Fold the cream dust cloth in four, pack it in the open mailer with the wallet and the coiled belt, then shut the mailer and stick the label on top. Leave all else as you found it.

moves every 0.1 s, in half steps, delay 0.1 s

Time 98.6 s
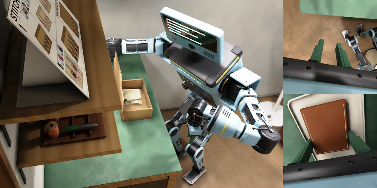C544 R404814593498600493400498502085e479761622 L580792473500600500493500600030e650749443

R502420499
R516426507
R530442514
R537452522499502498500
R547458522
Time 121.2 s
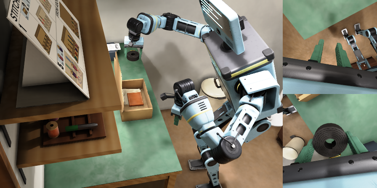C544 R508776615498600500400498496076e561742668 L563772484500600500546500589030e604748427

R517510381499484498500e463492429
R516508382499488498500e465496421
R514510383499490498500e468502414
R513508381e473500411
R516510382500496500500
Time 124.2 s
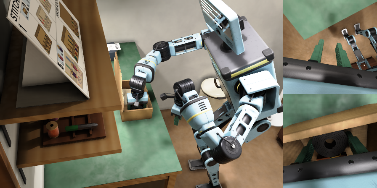C544 R515814539500600500402500480076e549757609 L563772484500600500546500589030e604748427

R500500500
hold
R500490500
R500474500
R500450500
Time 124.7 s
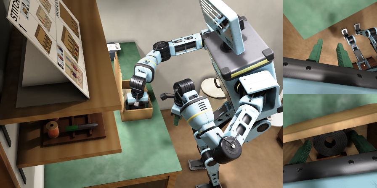C544 R515813539500600500402500480096e549757609 L563772484500600500546500589035e604748427

R500428500e490458504
R498408504
R498396508
R497402530 L485496507504508502500e497492499
R496424566 L462488519510520508500e489478505
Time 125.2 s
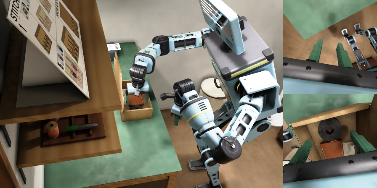C544 R515793540499600500402499481096e547746610 L563772484500600500546500589035e604748427

R494448596 L435478531516532514500e483468506
R492466609499500498500 L412470541523542518500e469478519
R490474612496500498500 L399466547527548521500e460496527
R485472608493500497500 L399464549528550522500e454504536
R481468609492500498500 L399464549527552524500e451508542
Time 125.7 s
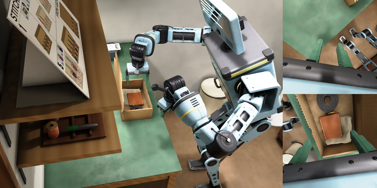C544 R514778564500600498402499481096e547741633 L545766492491598518572494569035e598743431

R475460603489500497500 L399464549527550524500e448506549
R467454594485500495500 L398468545525548522500e449498551
R456444584482502495500 L398472538524544520500e444496561
R439438569482502497500 L402480524520534516500e448492563
R425438549482500497500 L408492511511520510500
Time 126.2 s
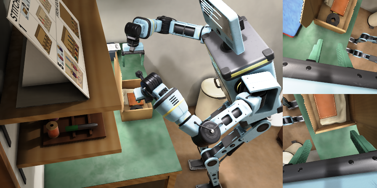C544 R507767591503599486402500481096e553738654 L518758505489588546596497529035e584743445

R419452525486500497500 L421502498506510506500
R415478504492500498500 L441508492
R424500491 L461506491
R441508489
R462508493
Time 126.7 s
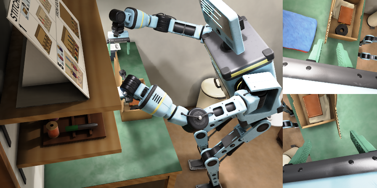C544 R486757597506596474402501481096e549731642 L500758505490585552598500519035e575739458

hold
hold
R499500498
hold
R499500498
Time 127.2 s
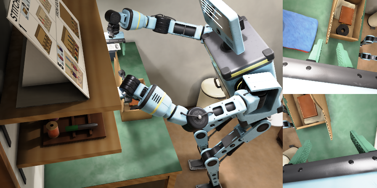C544 R481758596505597475402500481096e547729635 L499758505490585552598500519035e575739459

hold
R502504499500500500460 L497506499
R502512496500498500460 L495516496
R501524494500498500460 L492528498
R502534492500500500460 L490536506
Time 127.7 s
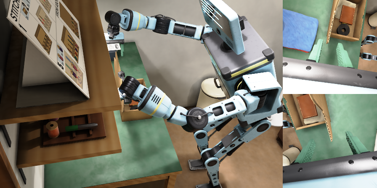C544 R481759596505597475402500480069e547729636 L499760505490585552598500519035e575739459

R504540491500500500473 L491540515
R503544489 L494540520
R503538489e503518508 L496534519
R504530491e504512510 L496526517
R502518496 L499516510
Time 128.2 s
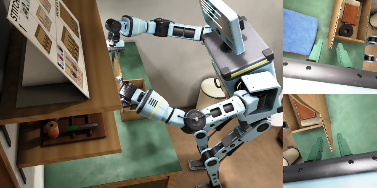C544 R482770593505597475402500480035e547735637 L497770509490585552598500519035e574745461

hold
hold
hold
R500500500500500500465 L498500501500500500465
hold
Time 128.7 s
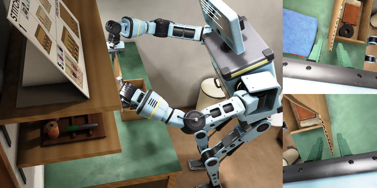C544 R482771592505597475402500480035e548736638 L497771510490585552598500519033e574746461

hold
hold
hold
hold
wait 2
R506500499500512500500 L506498501500486500500
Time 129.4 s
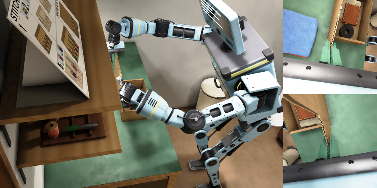C544 R482771593505597475402500480002e548736638 L497772510490585552598500519002e574746462

R512498500500526500500 L514498503502472499500e521510461
R516498499500538500500 L521498508502460499500e526518455
R520498497499546498500 L522498510502454499500e528518459
R520498497499552498500 L522500512502450499500e525514465
R518498496499552498500 L521500515502450499500e519510474
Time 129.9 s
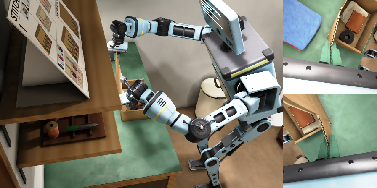C544 R486771592497597475401499511002e550739646 L501771511474585546587501549002e579749453

R519500493499552498500 L520502516502450499500e513506483
R518498491499552498500 L516502518501450497500e506500491
R517498489499552498500 L514502519501448497500
R516498488499552498500 L514502522501448497500
R516498488499552498500 L511502521501450497500
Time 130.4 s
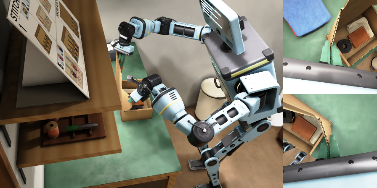C544 R490771591485597479418499557002e552741653 L505771515455584528554501584002e582750448

R513498487497550499500 L509502522501450497500
R512500485497550499500 L508504524501450497500
R511500484497552499500 L508504524500448500500
R513500483497552502500e498494497 L508506524501448502500
R517502485494550506500e500498500 L508508524501450506500
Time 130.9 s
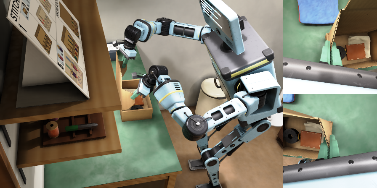C544 R494772587476596489454499589002e552742652 L508771521446584504508500600002e577749456

R520504487491548513500e504510507 L512512523501452513500
R523508488488544519500e509516518 L517518523499456522500
R530518495486530530500 L526528519497470533500
R535524504485516540500 L534536512495484541500
R536530505485506545500 L538542507494492546500e514538489
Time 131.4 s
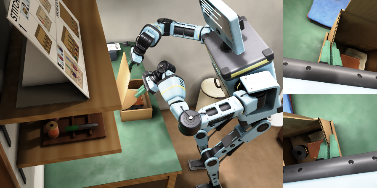C544 R500775584451587494488501599003e554744656 L513775528430569482473498596002e573753466

R535532507486502546500 L535546504492496547500
R531538509486498546500 L532550501489500547500
R527538509490494544500 L528552499488502545500
R520532506493494538500e535536533 L521546496487504536500e512530497
R514524503495494527500 L514536496490504525500e508518497
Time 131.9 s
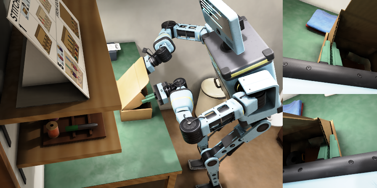C544 R508784586418556487486503599003e564757669 L521785529407530479476495597003e577763464

R507512503497494514500 L507522496494500513500
R503504501497496502500
hold
hold
R500498500496498498540
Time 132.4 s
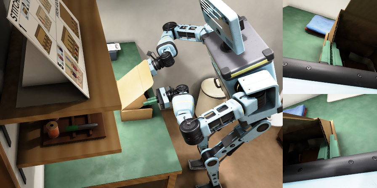C544 R509787587413548485484502599003e567760671 L523788529404520479478496597002e578765465

R500500500496498498540
R500500500496498498540 L500506496
R500502500499498498540
R500502500500500500540
R500502500500500500536
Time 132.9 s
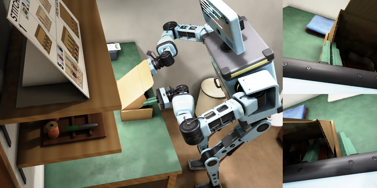C544 R509786587414548484483504599057e568760672 L523788529404520479478496597002e578766465

hold
hold
R503498501
R517490504499500498500
R533480508501498497500
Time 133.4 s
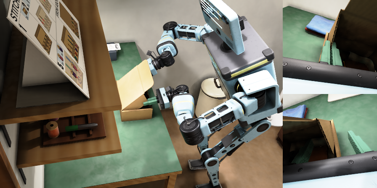C544 R510786587414548484483504599086e568760672 L523788529404520479478496597002e578766465

R543470516507488496500
R542468526515476493500
R524476535526466489500
R506486539534458486500
R497490540535452485500
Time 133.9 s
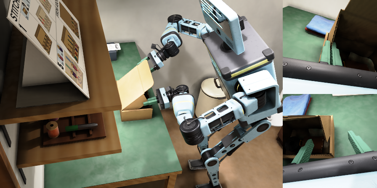C544 R519780593422557475464492593086e574752682 L523788529404520479478496597002e578766465

R496488538535452485500
R491484534535452485500
R488482529536452487500
R485472521536454487500e486466492
R482462513538454486500e469462477
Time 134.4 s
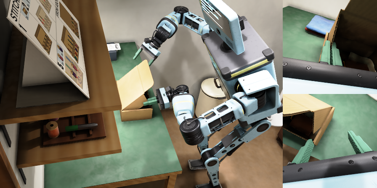C544 R517776603445577468426473562086e582740689 L523788529404520479478496597002e578766465

R474446500538452486500
R468436487537452484500
R468434475537452484500 L500506496502500499500
R469428462536454487500
R484438437531460490500
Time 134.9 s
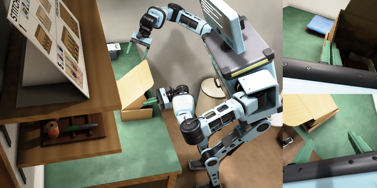C544 R510760600471593479405473513086e568730677 L523788529404520479478496597002e578765464

R500456410525468491500e441452395 Le500502500
R513476393517478494500e452462398
R522490385511488495500e463476403
R527496384508492497500e469482401
R528498386506492499500e476480397
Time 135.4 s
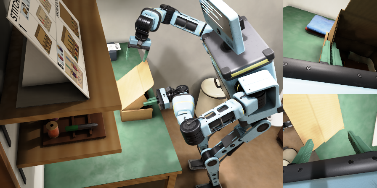C544 R512751574482598491403481487086e553719650 L523788529404520479478496597002e578765464

R528498386506490499500
R527504393505490497500
R526518429503494498500
R526540470
R528550496
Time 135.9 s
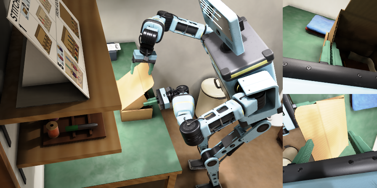C544 R519753550484599495404483479086e548717625 L523788529404520479478496597002e578766464

R529552505
R521558503e497522518
R510562501
R502554499
R496544500
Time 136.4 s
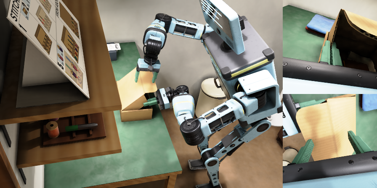C544 R524767550484599495404483479085e547723628 L523789529404520479478496597002e578766464

R496526500
hold
hold
hold
L500500500500500500500
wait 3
L500500500500500500520
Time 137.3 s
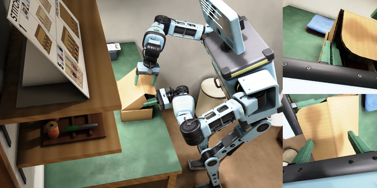C544 R523771550484599495404484479085e547726628 L523789529404520479478496598002e578766464

hold
hold
hold
L503500501504502495500
L513498501514508484500
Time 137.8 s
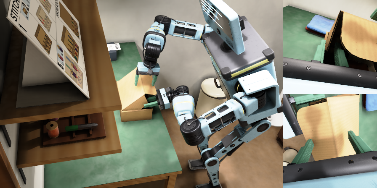C544 R524771550484599495403484479086e547726628 L523789529404520480478496598022e578766464

L524496501523514476500
L532494499532522468500e529484437
L532492491538526462500e543474419
L525492472538528459500e562466402
L514498458538528459500e578458395
